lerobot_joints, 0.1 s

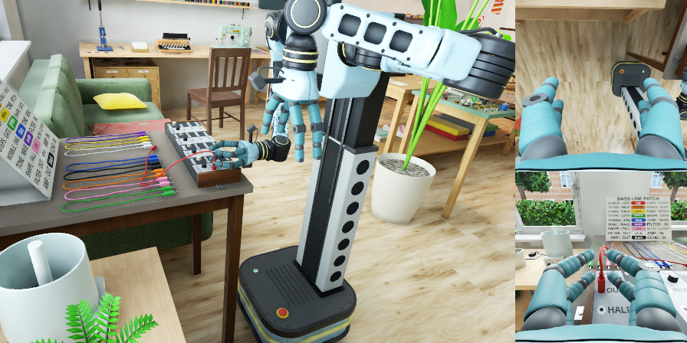R joints -14 12 -59 96 77 62 13, 380 -10 91, 100 0 1, 0 -100 1, 15, tips 19 -16 131, 19 15 131, -19 17 131, -19 -17 131. L joints 90 88 -77 122 -83 101 -55, 369 363 291, 0 0 -100, 0 -100 0, 112, tips 19 66 131, 19 -66 131, -19 -66 131, -19 66 131. Torso joints 757. Base. Camera 699 867 525, -42 -79 -46, -90 43 8
{"right_j1.pos": -13.9, "right_j2.pos": 11.6, "right_j3.pos": -59.2, "right_j4.pos": 95.5, "right_j5.pos": 76.9, "right_j6.pos": 61.9, "right_j7.pos": 13.0, "right_grip.pos": 13, "right_thumb_x.pos": 18.6, "right_thumb_y.pos": -15.9, "right_thumb_z.pos": 130.9, "right_index_x.pos": 18.6, "right_index_y.pos": 15.0, "right_index_z.pos": 131.0, "right_middle_x.pos": -18.6, "right_middle_y.pos": 16.9, "right_middle_z.pos": 130.8, "right_ring_x.pos": -18.6, "right_ring_y.pos": -16.8, "right_ring_z.pos": 130.7, "left_j1.pos": 90.3, "left_j2.pos": 88.1, "left_j3.pos": -77.4, "left_j4.pos": 122.5, "left_j5.pos": -83.0, "left_j6.pos": 100.8, "left_j7.pos": -54.9, "left_grip.pos": 100, "left_thumb_x.pos": 18.6, "left_thumb_y.pos": 66.1, "left_thumb_z.pos": 131.0, "left_index_x.pos": 18.6, "left_index_y.pos": -66.1, "left_index_z.pos": 131.0, "left_middle_x.pos": -18.6, "left_middle_y.pos": -66.1, "left_middle_z.pos": 131.0, "left_ring_x.pos": -18.6, "left_ring_y.pos": 66.1, "left_ring_z.pos": 131.0, "t1.pos": 757.4, "forward.pos": 0.0, "left.pos": 0.0, "turn_left.pos": 0.0}

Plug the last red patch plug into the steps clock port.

{"right_j1.pos": -16.3, "right_j2.pos": 13.1, "right_j3.pos": -59.2, "right_j4.pos": 101.7, "right_j5.pos": 77.6, "right_j6.pos": 60.9, "right_j7.pos": 8.8, "right_grip.pos": 15, "right_thumb_x.pos": 18.6, "right_thumb_y.pos": -16.6, "right_thumb_z.pos": 131.0, "right_index_x.pos": 18.6, "right_index_y.pos": 16.4, "right_index_z.pos": 131.3, "right_middle_x.pos": -18.6, "right_middle_y.pos": 17.2, "right_middle_z.pos": 131.0, "right_ring_x.pos": -18.6, "right_ring_y.pos": -16.9, "right_ring_z.pos": 131.7, "left_j1.pos": 90.2, "left_j2.pos": 88.2, "left_j3.pos": -77.5, "left_j4.pos": 122.6, "left_j5.pos": -83.1, "left_j6.pos": 100.7, "left_j7.pos": -54.9, "left_grip.pos": 100, "left_thumb_x.pos": 18.6, "left_thumb_y.pos": 66.1, "left_thumb_z.pos": 131.0, "left_index_x.pos": 18.6, "left_index_y.pos": -66.1, "left_index_z.pos": 131.0, "left_middle_x.pos": -18.6, "left_middle_y.pos": -66.1, "left_middle_z.pos": 131.0, "left_ring_x.pos": -18.6, "left_ring_y.pos": 66.1, "left_ring_z.pos": 131.0, "t1.pos": 757.8, "forward.pos": -0.1, "left.pos": -0.1, "turn_left.pos": 0.0}
